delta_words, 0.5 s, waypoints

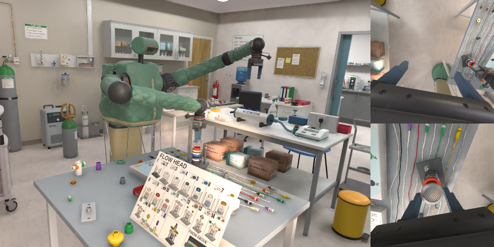R 101 474 1573, 1 100 0, 33 0 94, 52. L 459 95 1792, 0 100 0, -73 0 -69, 110. Base. Camera 642, 1 23 97, 100 -5 0

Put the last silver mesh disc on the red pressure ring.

R down 35 near 1 tipaway 0 close 6 L right 0 B500500500
